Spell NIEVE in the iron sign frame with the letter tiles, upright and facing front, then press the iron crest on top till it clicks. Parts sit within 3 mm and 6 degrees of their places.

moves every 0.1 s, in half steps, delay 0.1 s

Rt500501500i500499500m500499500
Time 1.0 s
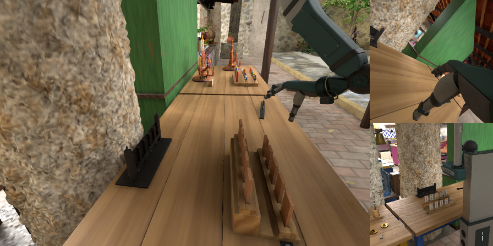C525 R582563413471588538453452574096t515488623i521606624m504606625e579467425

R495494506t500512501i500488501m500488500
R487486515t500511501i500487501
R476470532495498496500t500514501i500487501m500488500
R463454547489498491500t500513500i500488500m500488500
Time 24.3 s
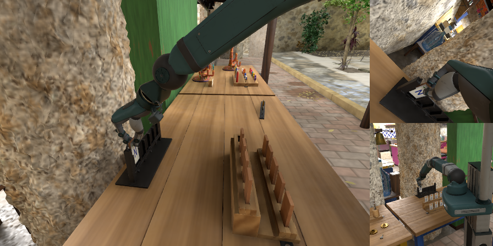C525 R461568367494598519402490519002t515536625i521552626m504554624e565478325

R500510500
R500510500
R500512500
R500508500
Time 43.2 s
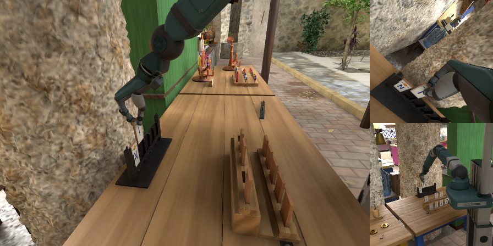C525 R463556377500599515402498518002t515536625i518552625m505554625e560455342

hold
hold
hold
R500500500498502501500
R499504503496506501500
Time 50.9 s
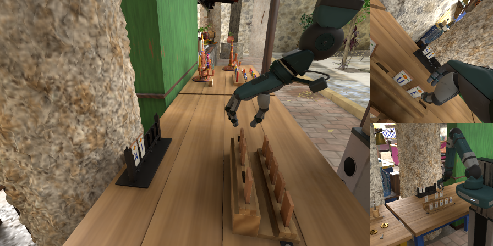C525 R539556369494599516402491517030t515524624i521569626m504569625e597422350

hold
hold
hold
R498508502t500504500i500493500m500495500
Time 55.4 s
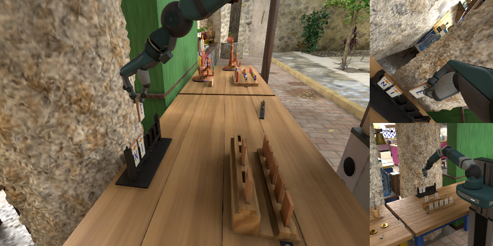C525 R464542387493598516401491513002t515536624i521552626m504553625e575458355

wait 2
R502508502
R501518506500502500500
R503534508496506501500
R503544510494508501500
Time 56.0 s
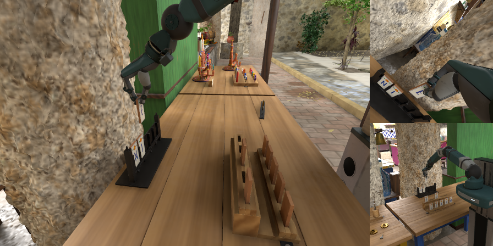C525 R464545388493598516401491514002t515536624i521552626m504553625e574460355

R503546506
R501542504
R502532502
R500520500500502502500
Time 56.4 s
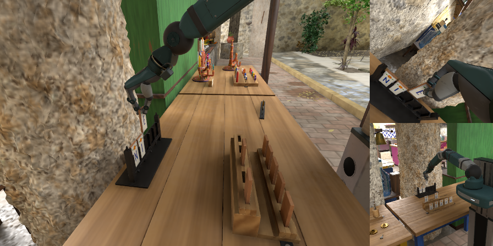C525 R465555389493599514402491517002t515536624i521552626m504553625e573466356

R500510500
R500504500500500500500
hold
R500498500
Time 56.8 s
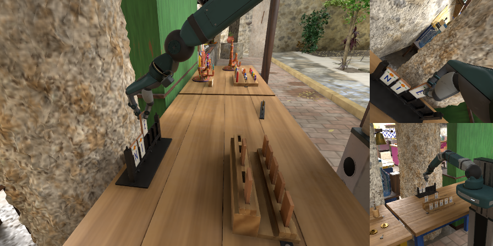C525 R465557389493599513402490517002t515536624i521552626m504553625e573467356

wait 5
R500498498
hold
hold
hold
R502500498
R503504496
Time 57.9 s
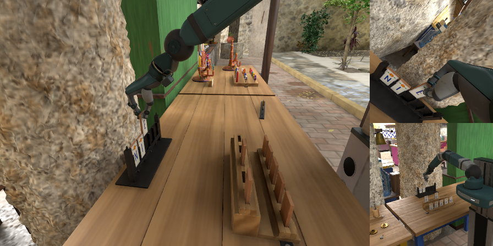C525 R465556389493599513402490517002t515536624i521552626m504553625e573466356

R503506496
R502510498
R500510500
R500512500i499486494m501496498
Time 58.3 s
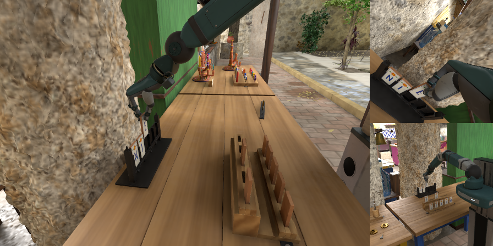C525 R465558388493599513402490517002t515536624i521552626m504553625e572467356

R500510500
R500510498
R500512498
R500514498
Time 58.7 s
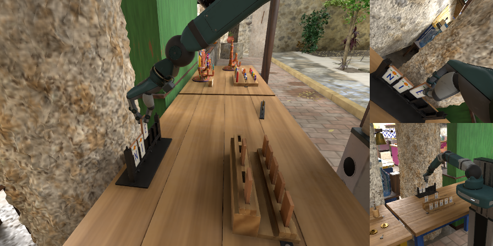C525 R465560389492599513402490517002t516535624i524551626m505553625e572469356

R498512498502498498500
R498510498
R501512496
R501512496502498500500i495486494m500497499
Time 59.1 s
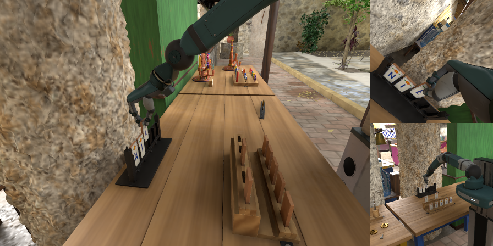C525 R465563389493599514402491516002t516535624i524551626m505553625e572471356

R501512496
R499512496502498498500
R498510498t503517494i501487495
R500510500502498500500
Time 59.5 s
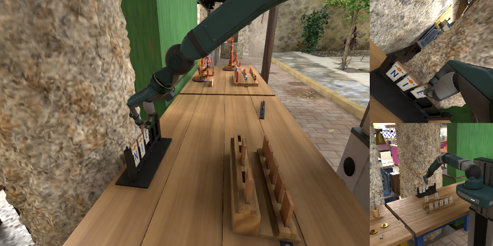C525 R465565388493599515401491515002t514536624i517552626m504553625e571473356

R500510500
R500512500500500500500
R500512500
R500510500
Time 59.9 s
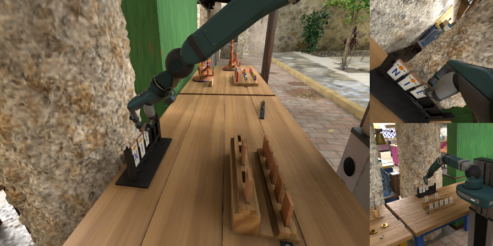C525 R465568388493599515401491514002t515536624i519552626m504553625e571475356

R500508500
R500510500
R500512500
R500512500
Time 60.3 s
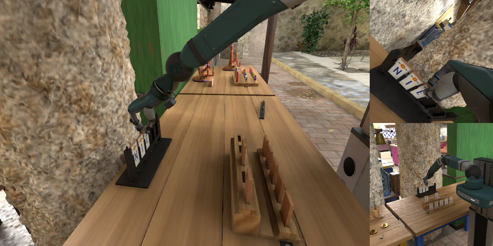C525 R465570388493599515401491514002t515536624i519552626m504553625e571477356

R500508498
hold
hold
Rt503515495
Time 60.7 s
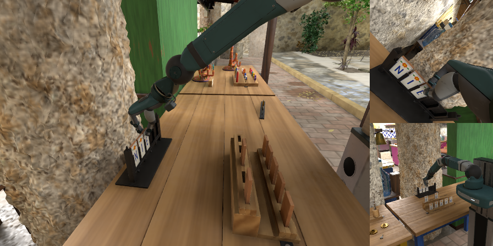C525 R465571388493599515401491514002t515536624i519552626m504553625e571478356

Rt501507498i500494498m500499499
R500498500t500499500i500501500m500501500
R500496500t500497500i500503500m500503500
R500486500t500496500i499504500m500504500
R502470500t500488500i499517499m500514500
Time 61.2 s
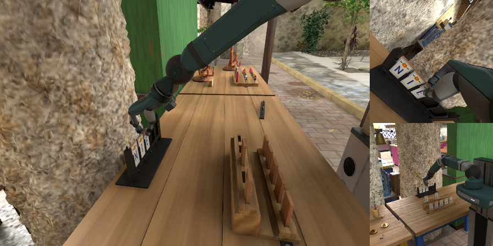C525 R465571388493599515401491514006t514533624i520554626m504555625e571477356

R502446500t500487500i500516499m500514500
R506428499t501493500i502512499m500510500
R529424492t501499500i502504500
R558432486
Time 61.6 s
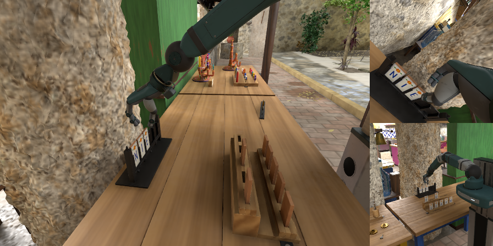C525 R466559388493599515401490514032t515522624i520570625m504569625e573463356

R585458481
R600484477
R606500476500502498500i500499500
R606504476
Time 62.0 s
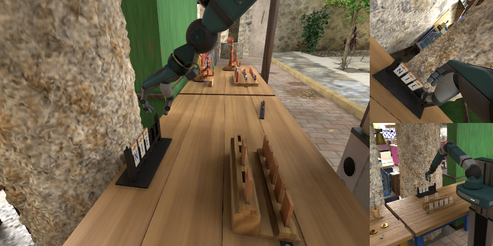C525 R484551383492598516402490515030t515524624i521570626m504569625e581442354

R607504474
R606504474500500498500
R606504476502500498500
R606504478
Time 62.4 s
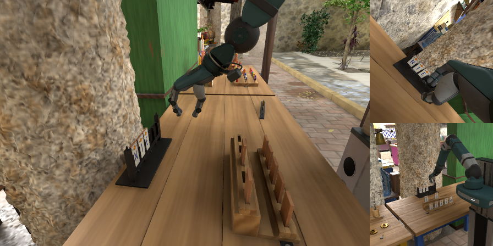C525 R506552378492598517402490515030t515524624i521569626m504569625e589430352

R608504477
R608504477
R606504476500500498500
R604504476500500498500
